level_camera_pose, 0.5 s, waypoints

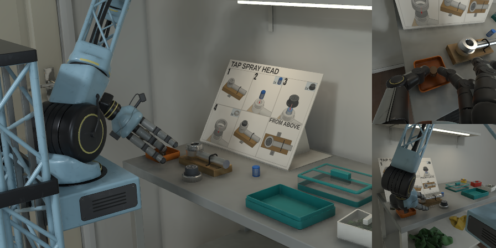R -116 585 1878, 73 68 12, 27 -12 -96, 17, tips 0 -22 175, 30 98 175, 0 18 178, -30 102 174. Camera 628, -1 27 96, 100 5 0
R471646720573568512527488404017t500500500i500500500m500500500r500500500

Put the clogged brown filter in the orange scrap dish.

R471647719573568512527488404020t500498500m500501500
